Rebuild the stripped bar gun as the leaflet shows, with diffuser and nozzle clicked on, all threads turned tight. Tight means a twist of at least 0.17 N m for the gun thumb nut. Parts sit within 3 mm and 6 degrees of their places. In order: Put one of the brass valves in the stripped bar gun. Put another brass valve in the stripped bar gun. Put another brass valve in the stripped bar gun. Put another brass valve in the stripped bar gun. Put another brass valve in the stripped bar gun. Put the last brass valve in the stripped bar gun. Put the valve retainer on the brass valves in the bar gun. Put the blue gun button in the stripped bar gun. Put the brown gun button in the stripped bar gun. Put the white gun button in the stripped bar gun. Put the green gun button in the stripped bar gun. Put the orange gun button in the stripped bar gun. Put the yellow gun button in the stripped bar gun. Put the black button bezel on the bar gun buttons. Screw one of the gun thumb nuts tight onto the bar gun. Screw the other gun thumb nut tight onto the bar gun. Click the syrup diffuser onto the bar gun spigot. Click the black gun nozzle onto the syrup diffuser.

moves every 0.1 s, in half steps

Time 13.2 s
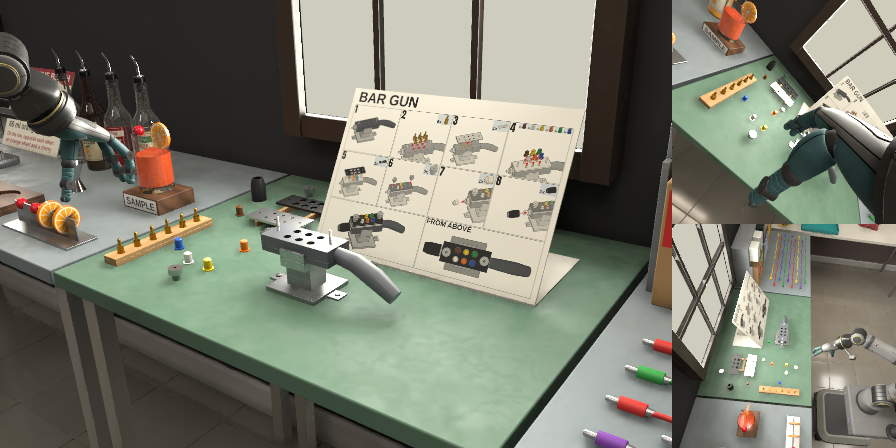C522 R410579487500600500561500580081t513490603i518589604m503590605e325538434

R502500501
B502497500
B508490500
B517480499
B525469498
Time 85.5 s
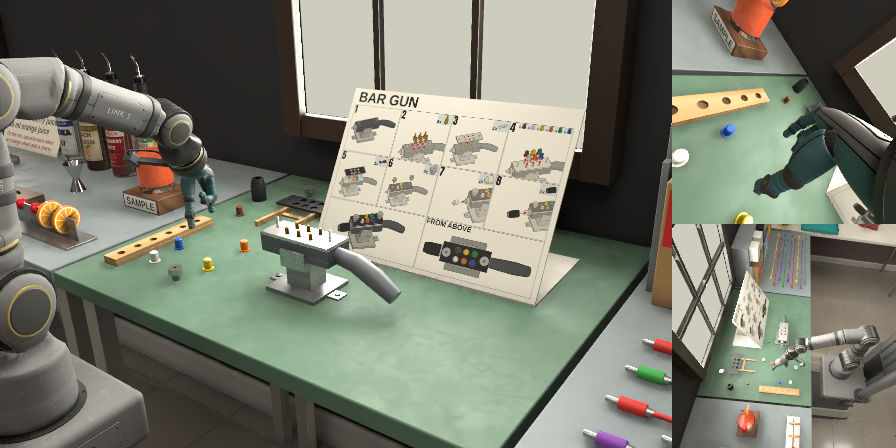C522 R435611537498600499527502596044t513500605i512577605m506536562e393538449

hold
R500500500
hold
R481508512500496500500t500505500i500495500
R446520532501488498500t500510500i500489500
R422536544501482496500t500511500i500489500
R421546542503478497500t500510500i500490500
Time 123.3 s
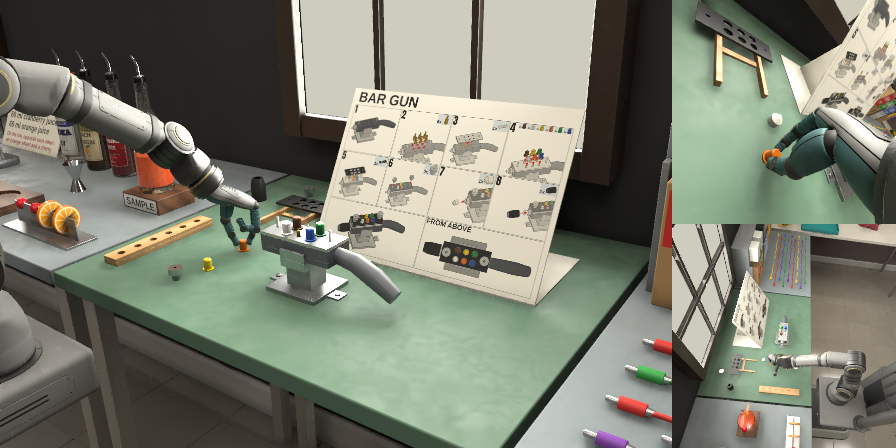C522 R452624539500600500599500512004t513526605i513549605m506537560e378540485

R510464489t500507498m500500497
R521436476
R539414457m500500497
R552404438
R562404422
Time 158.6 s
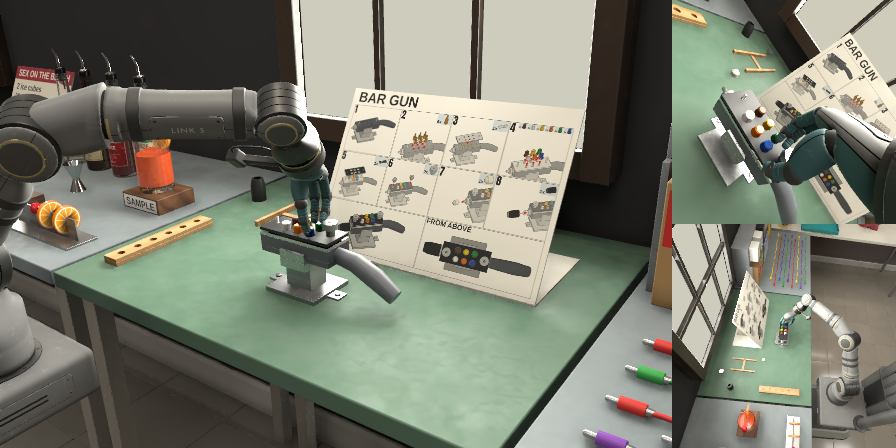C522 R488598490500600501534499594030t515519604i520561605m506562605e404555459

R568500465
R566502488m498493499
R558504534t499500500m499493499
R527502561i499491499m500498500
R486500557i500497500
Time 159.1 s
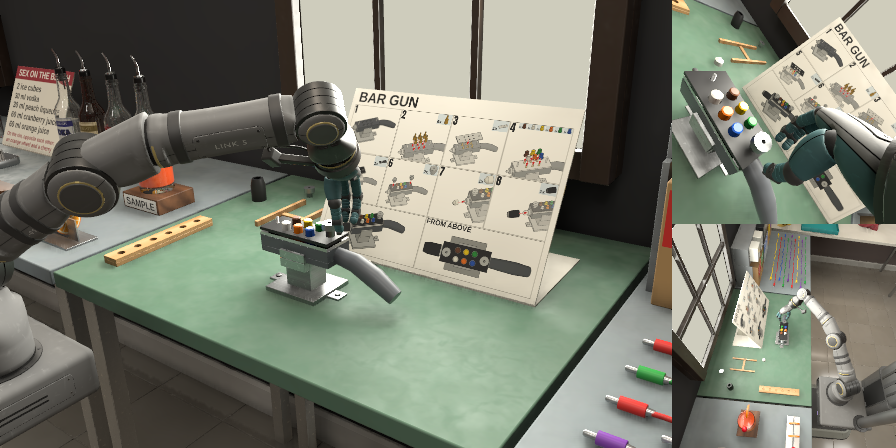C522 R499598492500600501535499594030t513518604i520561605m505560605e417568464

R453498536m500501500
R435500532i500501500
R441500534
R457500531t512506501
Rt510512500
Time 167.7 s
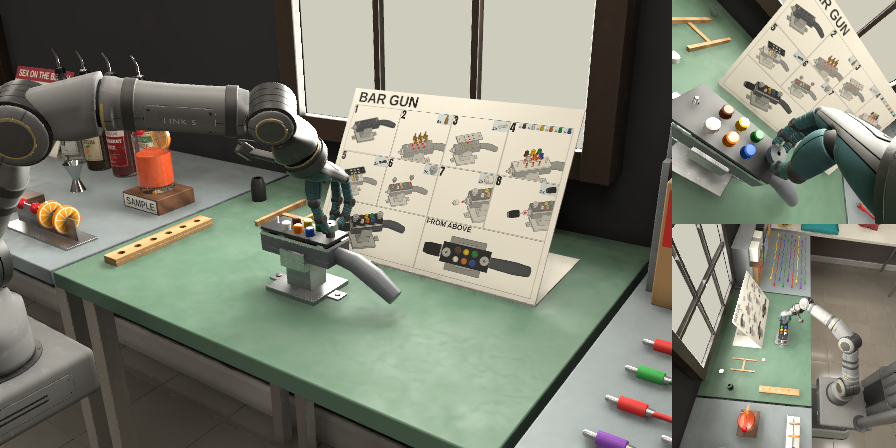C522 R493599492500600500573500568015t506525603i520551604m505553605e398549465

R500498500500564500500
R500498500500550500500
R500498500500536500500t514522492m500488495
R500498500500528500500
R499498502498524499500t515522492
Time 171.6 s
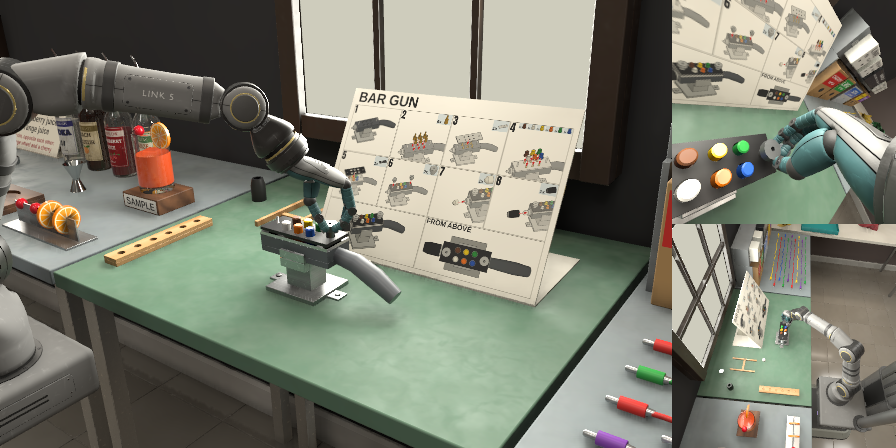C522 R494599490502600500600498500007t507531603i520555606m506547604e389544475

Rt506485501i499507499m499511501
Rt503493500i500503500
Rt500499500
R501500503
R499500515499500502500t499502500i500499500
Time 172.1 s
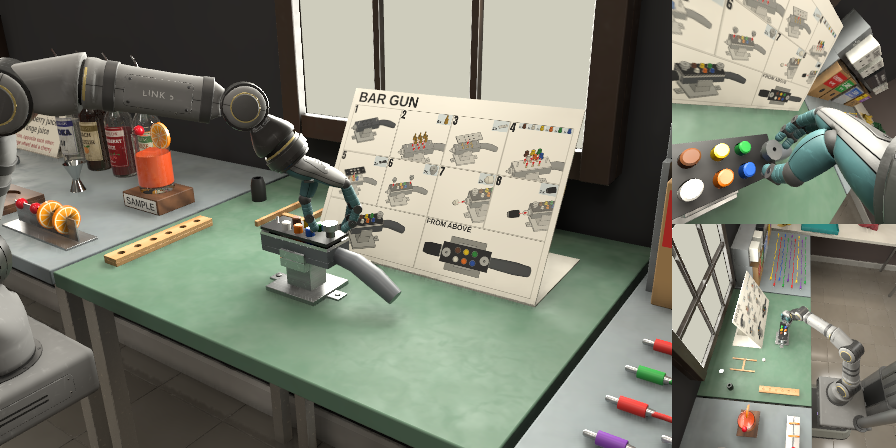C522 R493599490502600500600498501033t513516604i520562605m505561605e389544475

R498498525499500504500
R496498524
hold
hold
hold
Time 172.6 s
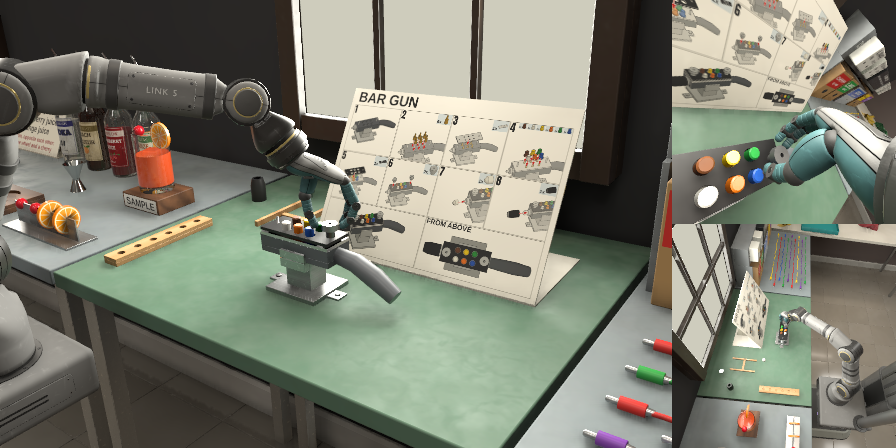C522 R493599493500600500600500501031t513518604i520561605m505561605e390544476

hold
hold
hold
R501502503499460502500
R501502503501420503500t500499501
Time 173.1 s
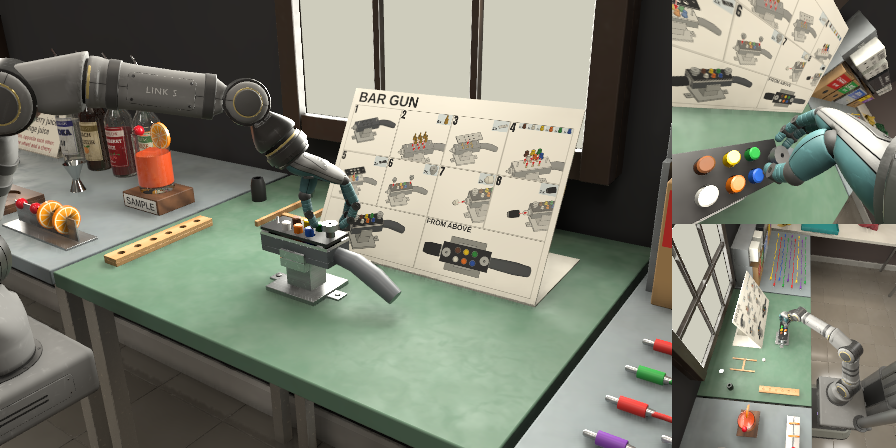C522 R493599493500600500600500501030t513518604i520561605m505561605e390544476

R502500501502390501500
R503498499503378499500t500498501
R502496501503376499500
R502496501503374499500t500500499
R502498501504378499500
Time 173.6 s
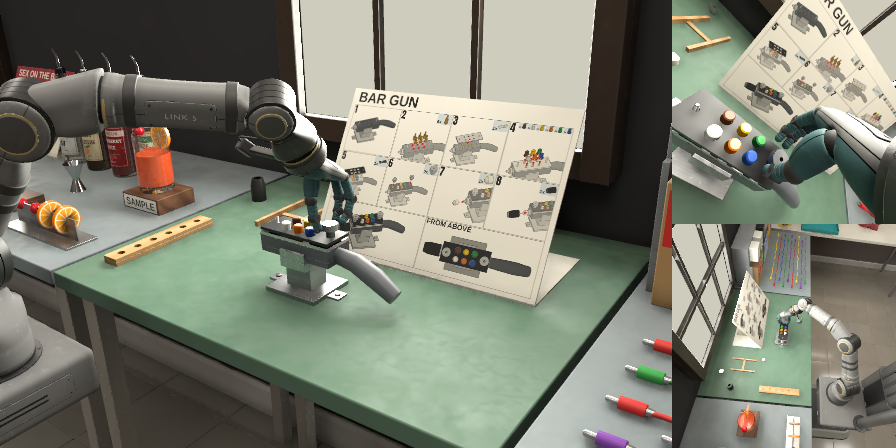C522 R493599494499600499571502570032t512517605i520561605m505561605e401551465

R501498498504384499500
R501500498502414501500t500501500
R498502499500450500500t500502500
Rt499503500
R499502502
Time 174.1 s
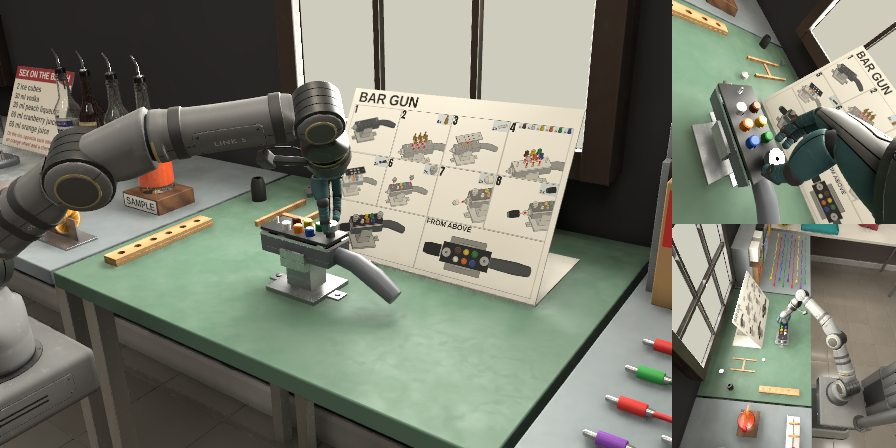C522 R493599493500600500514500599032t513516605i520561605m505561605e415566464

hold
hold
Rt499503500
R500500500
R500500494
R501500492502500501500
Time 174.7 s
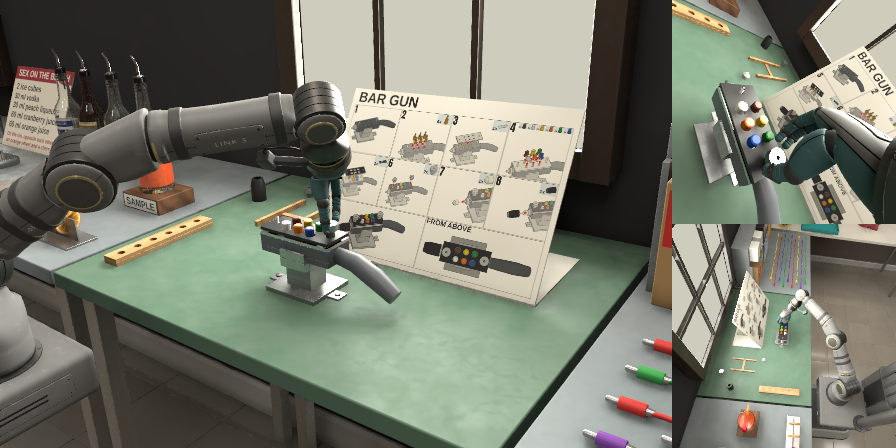C522 R493599493500600500514500599031t513518605i520561605m505561605e416567464

hold
R501500496
Rt500499500
hold
hold
Rt500505500i500496500m500495500
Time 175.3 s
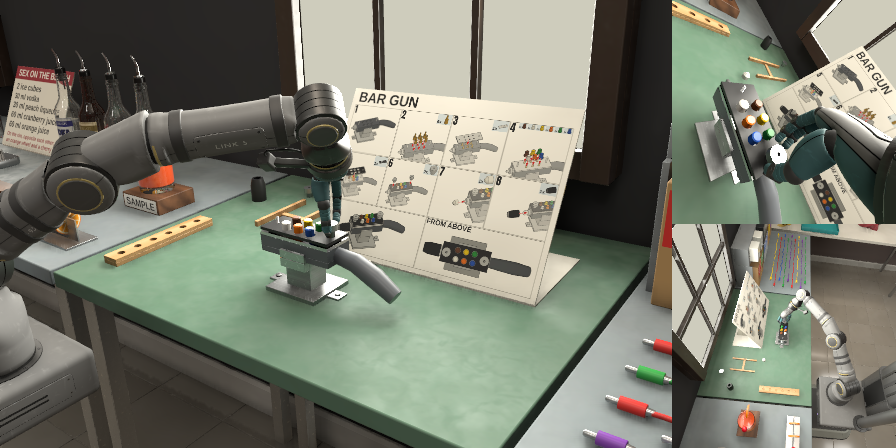C522 R493599492500600500514500599030t512518605i520561605m505561605e416567464

Ri500495500
Rt500506500m500495500
Rt500500499i500495500m500495500
Rt500499500i500495500m500495500
Ri500495500m500495500
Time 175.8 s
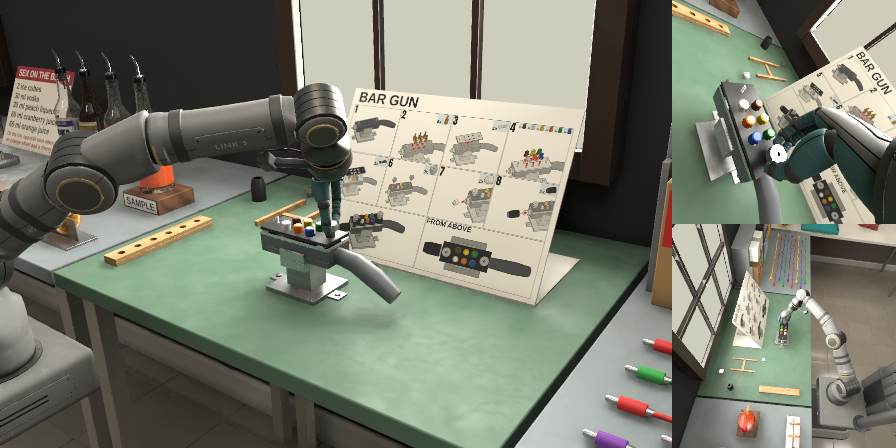C522 R493599492500600500514500599021t512520605i520553605m505554606e416567464

Ri500495500m500500499
Ri500495500
Rt501510498i499497499m500495498
Rt502518495i498494497m500491497
hold
Rt501518495i499492497m499491497
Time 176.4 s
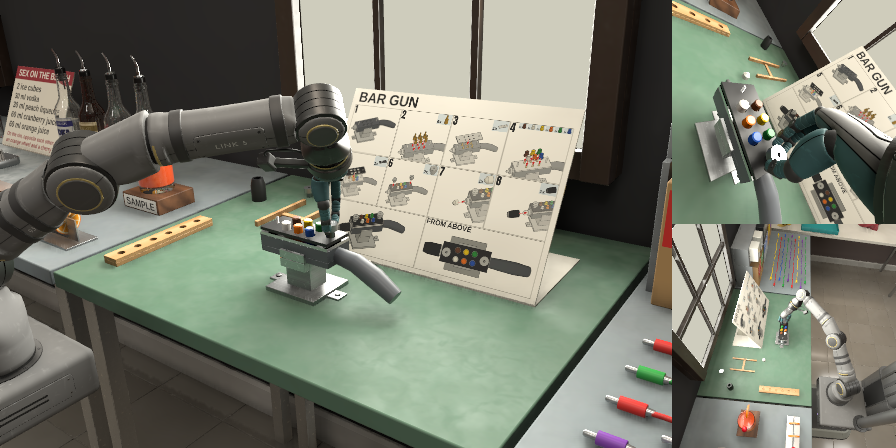C522 R493599492499600500514500599017t513522604i520551605m506552605e416567464

R500500500500506500500
R500500500500522500500
R500500500500538500500
R500500500498548499500
R500500500498552499500t502518494m500490496
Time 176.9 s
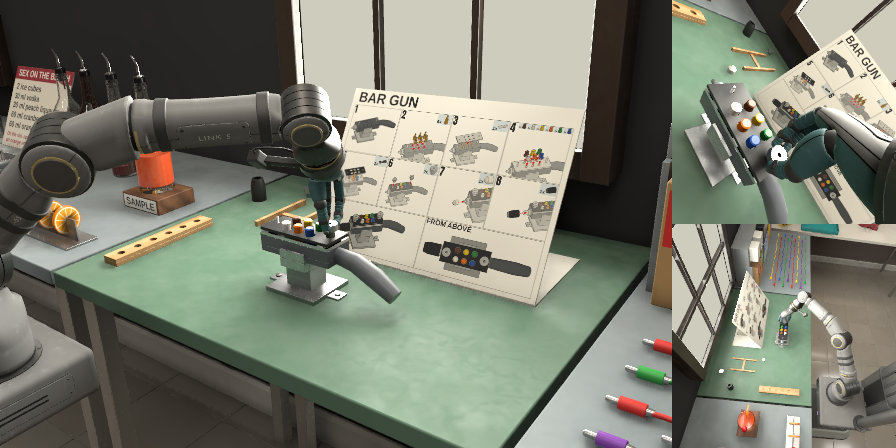C522 R493599492500600500533500594016t511523604i521550605m505553605e411561462

R500500500500552500500t504520493i498492497m500489495
R503500499500552500500t505523492i498491497m500487494
R503500499500552500500t507523492m499486494
R503500499500554500500m498485493
R503500499500554500500t509523492
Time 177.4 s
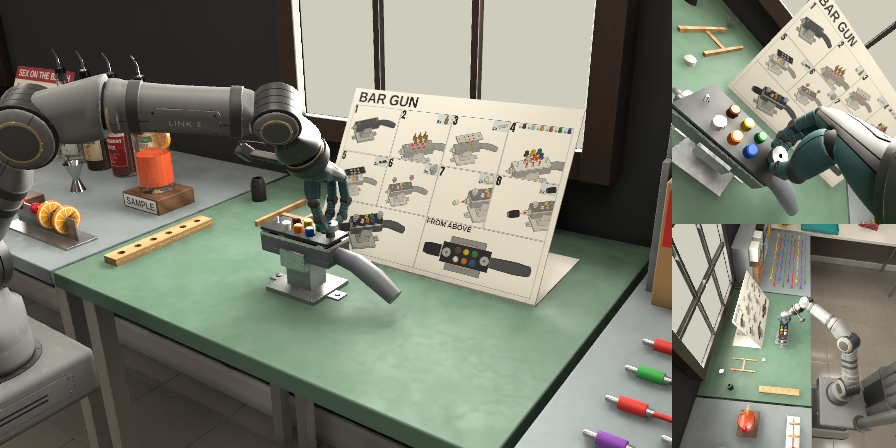C522 R493599493500600501565500576015t507524604i520548604m505554606e401551464

R503500497498550499500
R501498498498540499500t511523492
R503498499498530499500
R503498497500522500500t514522492
R503498497500520500500
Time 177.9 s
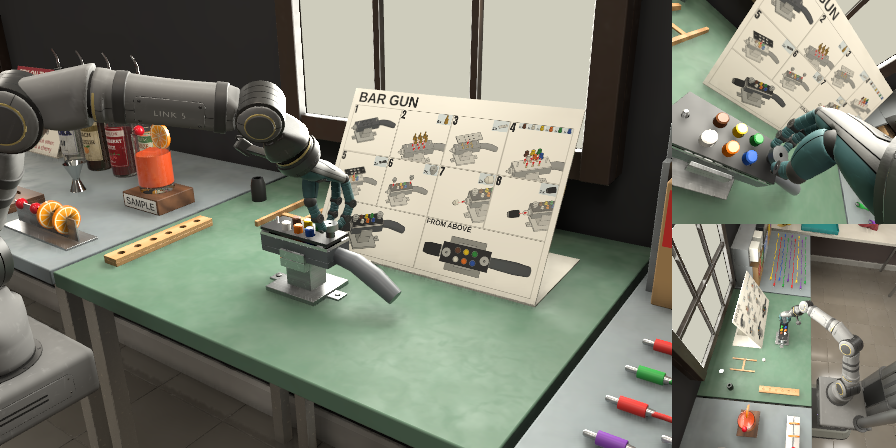C522 R493599493500600500581500559013t506525603i521548605m504554606e396547468

R500500500500498500500
hold
Rt515522492i497492496m501484492
hold
hold
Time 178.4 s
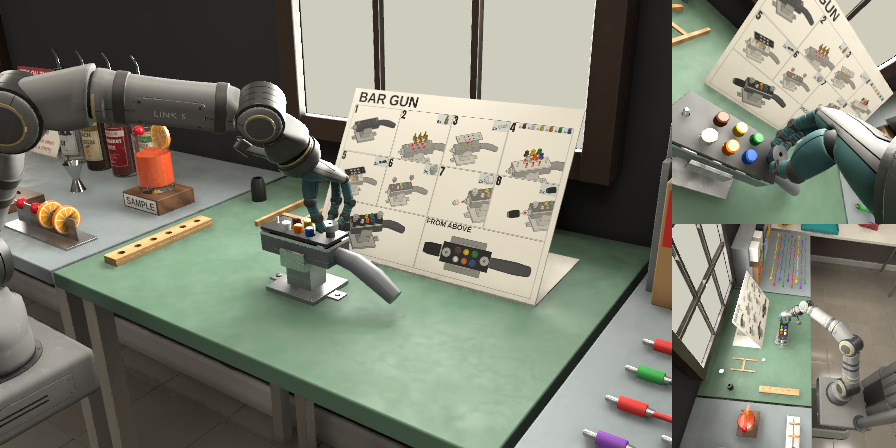C522 R493599492500600500580500560014t508524604i521549604m506554606e396547467

Rt511517494i497493497m499487494
R500498500t504506499i499497499m499495498
R500496500t499500500i500501500m499500500
Rt500499500m500501500
R502496501t501498500i500502500m500501500
R502494501t501498500i500502500m500502500
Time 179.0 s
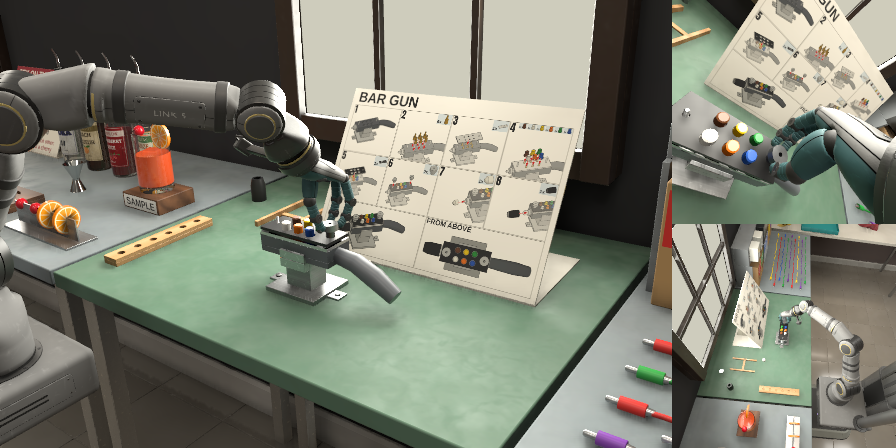C522 R493599492500600500580500560018t507523604i522550605m505557606e396547468

R502486501t501495500i500507500m500505499
R501476504498498499500t503490500i500515500m500510499
R494468530496488492500t504488500i498518500m500512499
R487464559493476485500i498512500m500508500
R478474596490468480500t502496500i499505500
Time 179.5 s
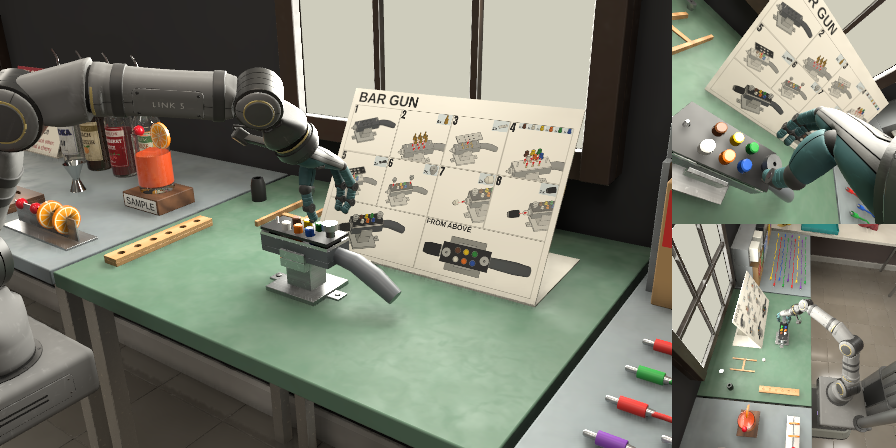C522 R492594496503600499577498564046t511510604i521569605m505569605e395546469

R473488622491466478500
R471506639490468480500t501500500
R472516643492470480500
R472522643492470482500
R474524644494472481500
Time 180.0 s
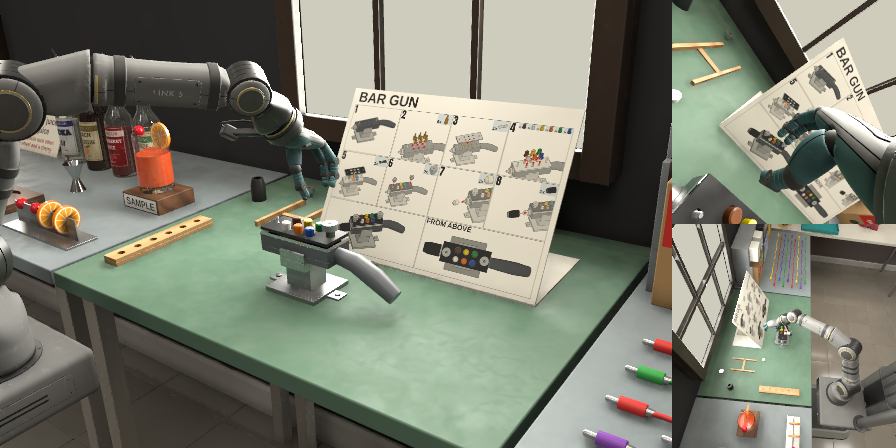C522 R487595523519598494560493580048t512509604i521570605m505569605e392545475

R475526642493472483500
R476528642494472481500
R478530643492472480500
R478530643492472480500
R480530644492470480500
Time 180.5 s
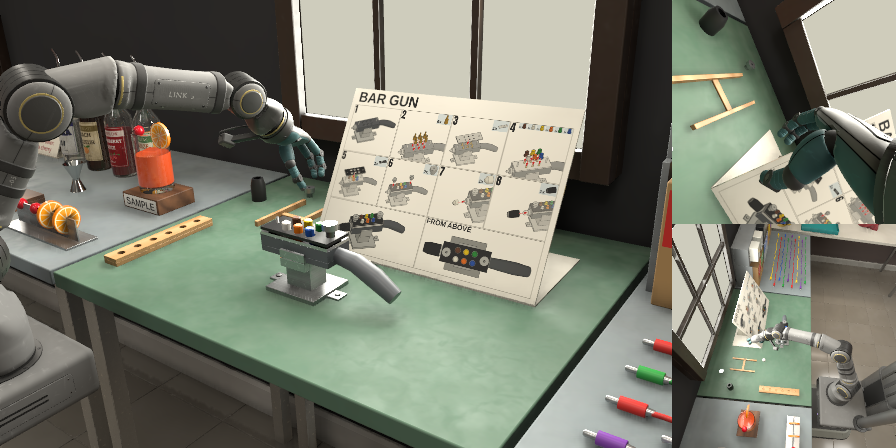C522 R483600552533594494541491591048t512509604i521570605m505569605e396548484

R484528634493472483500
R489520596496480488500
R494512551498490493500
R498502518
hold
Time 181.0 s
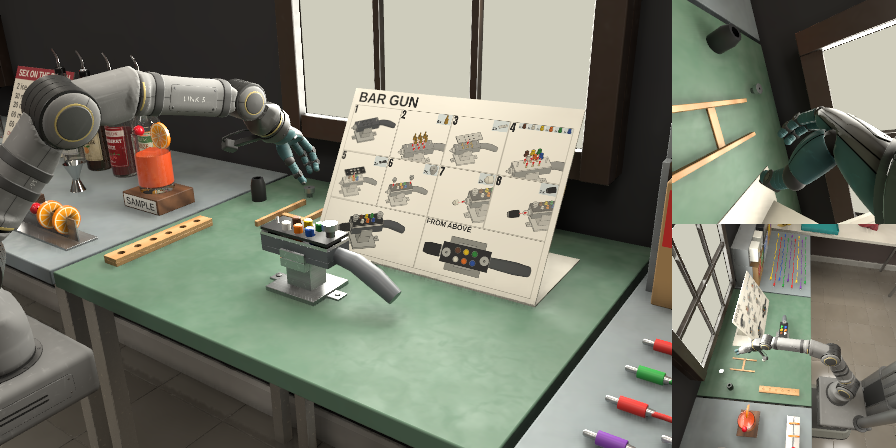C522 R481604570541591496529491595048t512509604i521570605m505569605e400553493

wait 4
R501500498
hold
hold
R501500498
hold
hold
Rt500499501i499501501m500499500
Rt501495501i498506501m499490496
Rt501488501i496512501m499475483
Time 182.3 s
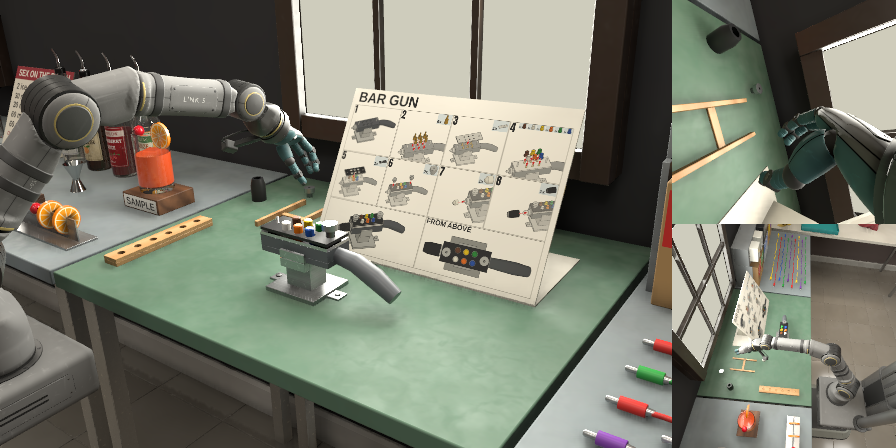C522 R481604570541591496529491595048t512509604i520571606m505569605e400553493

Rt500484499i494516498m500471468
Rt500486498i494512497m500479466
Rt500491498
hold
Ri500501500m501499495
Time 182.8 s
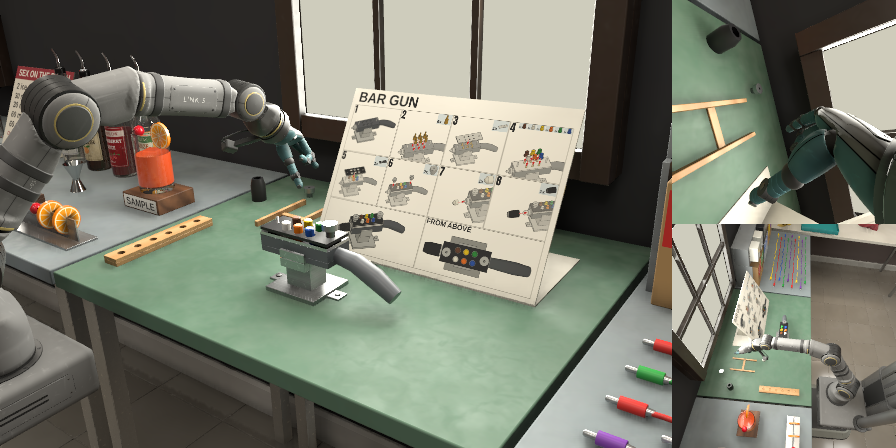C522 R481604570541591496529491595060t513490603i513588603m505536566e400553493

Rm501500496
R501500503t500504501i500497501
R499506533498492495500t500512502i500487502
R494514576496482488500t500516501i500483501
R490524616493474483500t500513500i500486500
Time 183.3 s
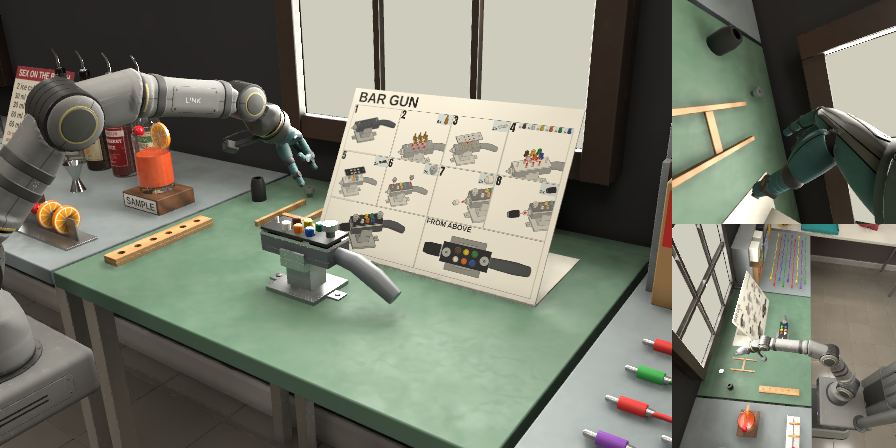C522 R481605575543590497525491596044t513500605i513577605m506536562e401555495

R487530636492470480500t500510500i500495500
R489538638491466478500t500504500i500497500
R487544636490464475500t500502500
R489554613491462473500t500501500
R492562586491464473500
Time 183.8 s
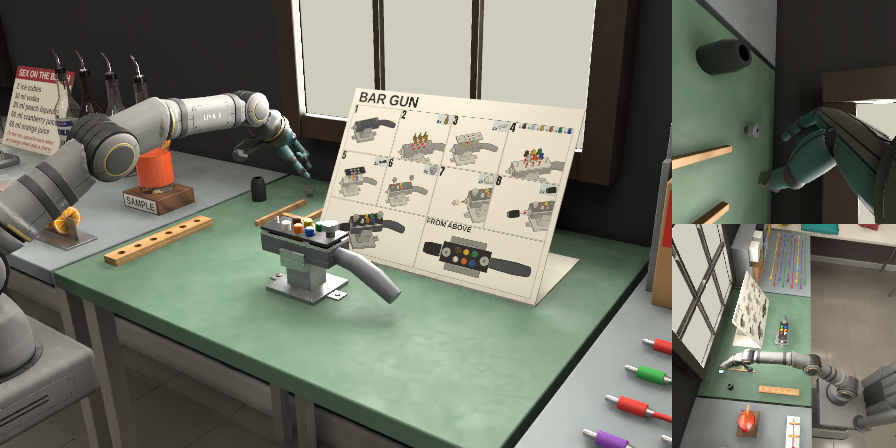C522 R479612600555583502503496600032t513508605i513570605m506536562e406574513

R496550552493472478500
R499530527
hold
R501502503501498498500
hold
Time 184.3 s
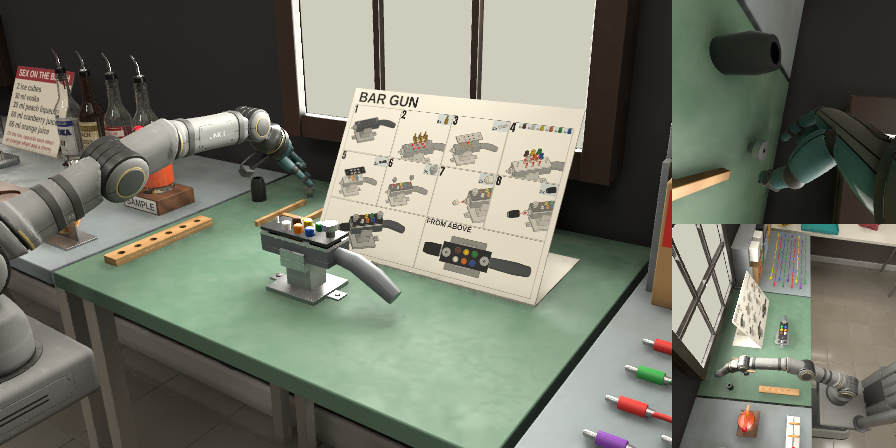C522 R478619609564577508488500599032t513509605i513570605m506536562e406582518

R501498498
hold
hold
hold
R500512500t500503500i500496500
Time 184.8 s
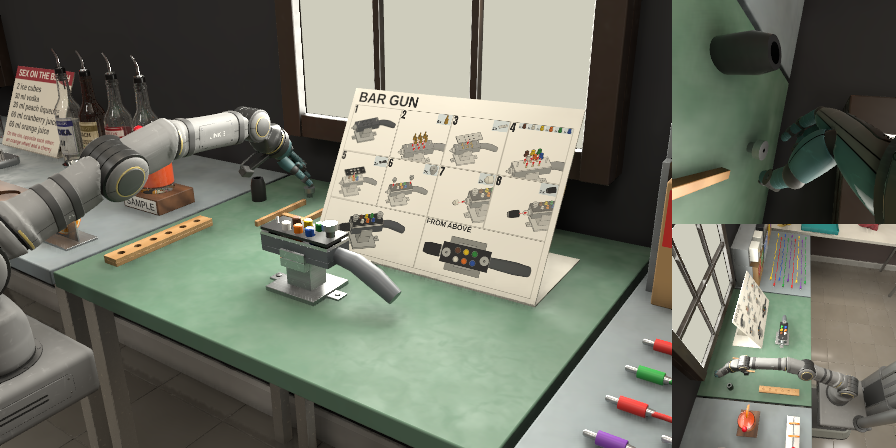C522 R478619609564577508488500599031t513509605i513570605m506536562e406582518

R498524499t500504500i500495500
R498530499t500504500i500495500
R501528498t500504500i500495500
R501518498t500504500i500495500
Rt500504500i500496500
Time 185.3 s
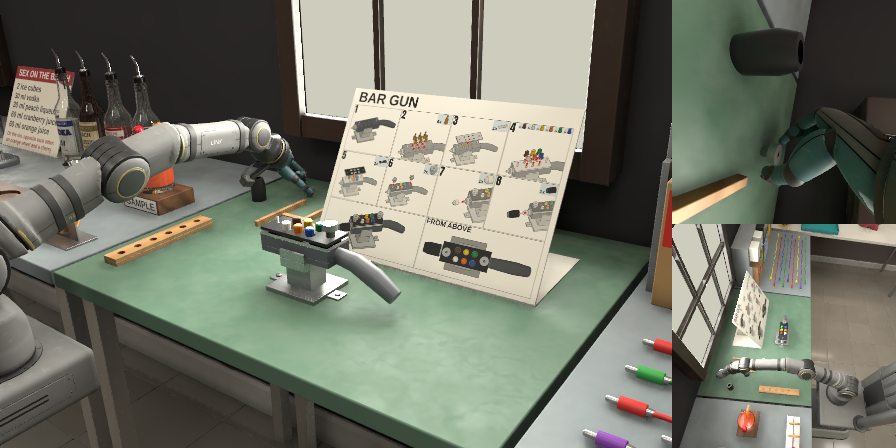C522 R478624609564577508488500599021t513515605i513561605m506536562e407582517

Rt500504500i500496500
Rt500504500i500496500
Rt500505500i500496500
Rt500505500i500496500
Rt500505500i500496500
Rt500502500i500498500
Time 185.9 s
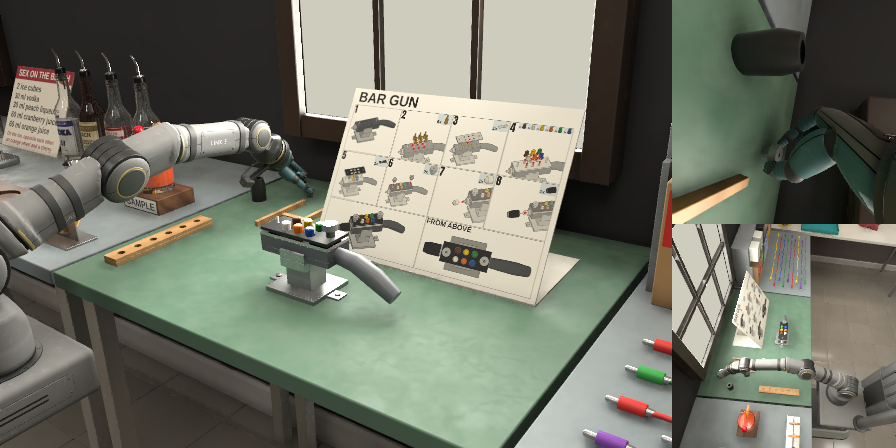C522 R478625609564577508488500599013t513521605i513556605m506536562e407582517

R500496500t500504499i500497499
R501490496t500508498i501493498m500500498
R499472480500508500500m500500497
R497452456502516501500t500508498i501492498
R494442423502522501500m500500497
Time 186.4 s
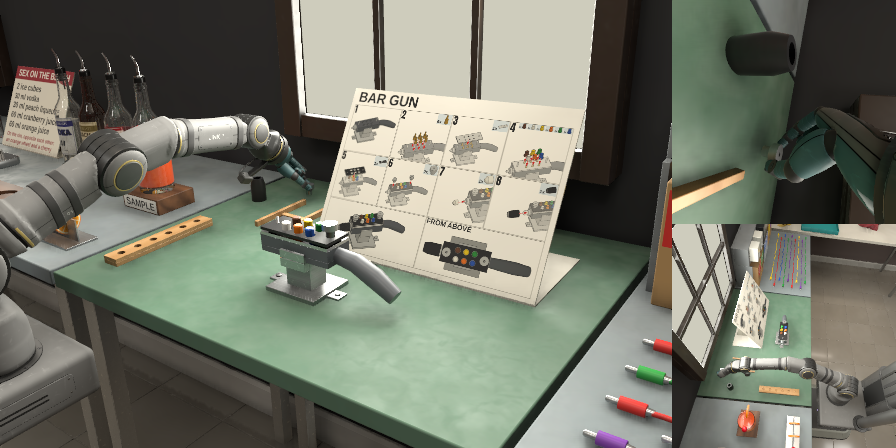C522 R478621607564577506491500600011t513522604i513555605m506536560e406577515

R494444394501524503500m500500497
R492452374499522502500
R491458365499520502500t501508498m500500497
R492462363499518502500
R489464364499518502500
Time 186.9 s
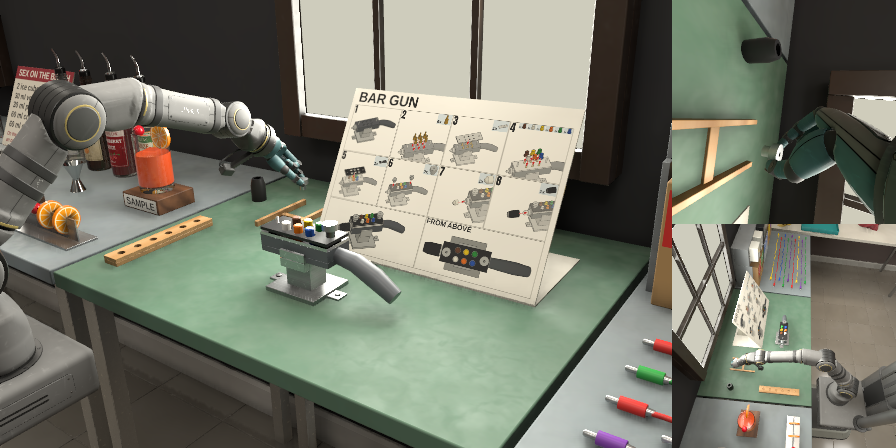C522 R476612585564577498505499600011t513523604i513555605m506536556e398554500

R489466364499516502500m500500498
R489466364499516502500
R491466365499514502500
R490466367499514502500m500501499
R490466367498512499500
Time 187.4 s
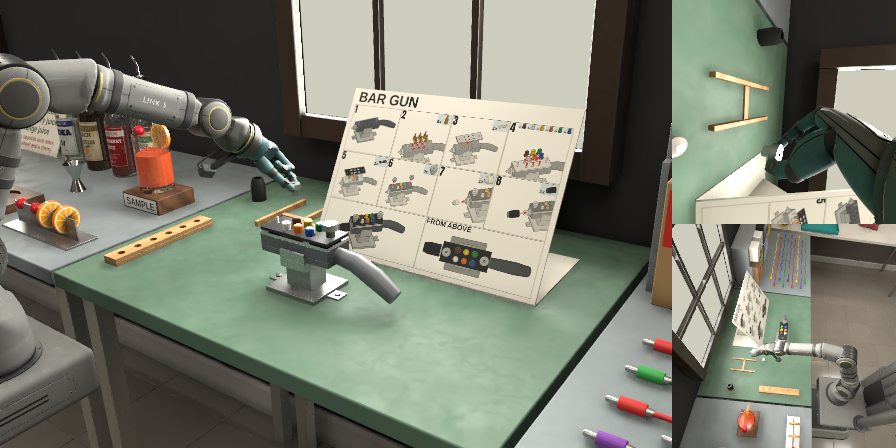C522 R474605557563577491516498599011t513523604i513555605m506536554e386543484

R490464367498512499500
R492464368497512501500
R492464368497514501500
R492466368498514499500
R494470370498514499500
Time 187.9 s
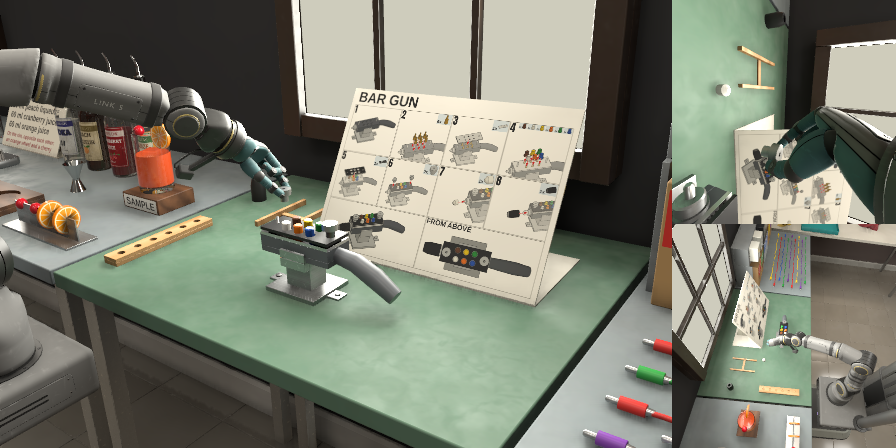C522 R472597526562577483526500596011t513523604i513555605m506537553e370538477

R494482385500514500500
R497496408500514500500
R498502442
R499504472498506499500
hold
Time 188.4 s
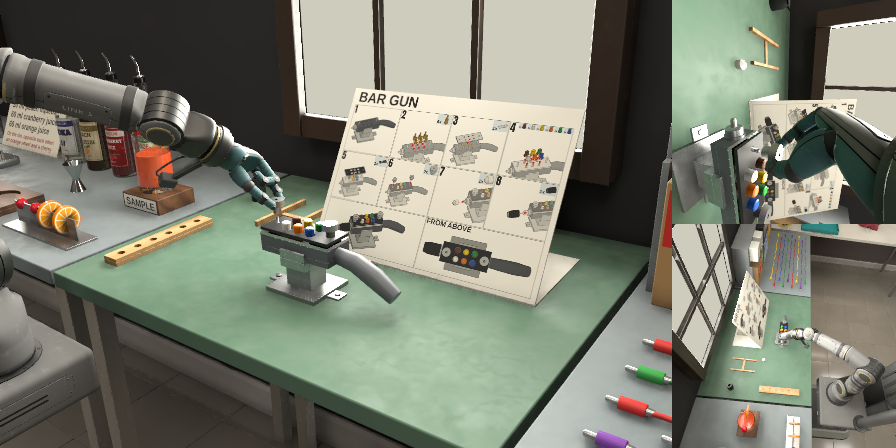C522 R471595509560577479534499594011t513523604i513555605m506537553e362538479

hold
hold
R500500500
hold
R500502500502500501500
R502504501504500501500
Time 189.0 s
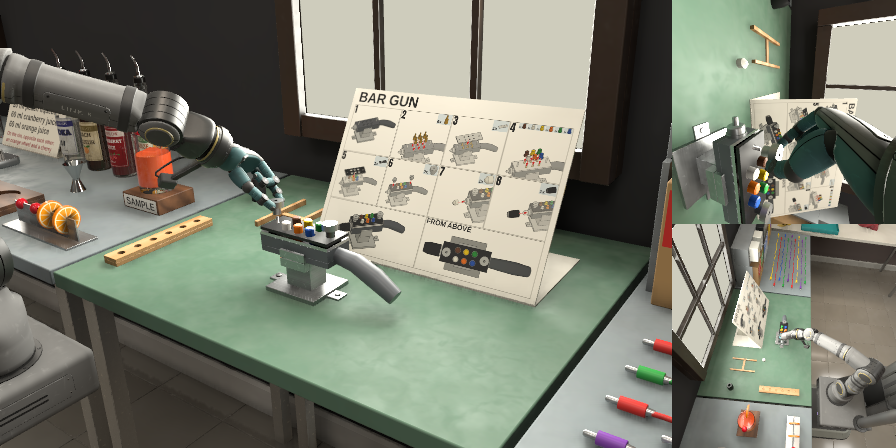C522 R471595508561576478535500594011t513523604i513555605m506537553e362538479

R502508501
R502512501
R500514500
R500516500
R500512500
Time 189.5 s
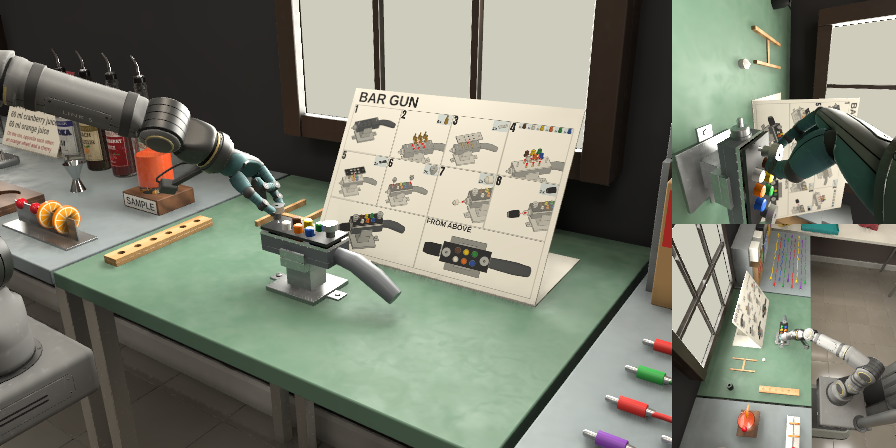C522 R471598508560577479535499594011t513523604i513555605m506537553e363538478

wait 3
R502502501t501505499i501494499
Rt500502500i500498500
Rt500499500i500501500
Rt500499500i500501500
Rt500498500i500502500
Rt500498500i500502500
R500500500t500494500i500505500m500500501
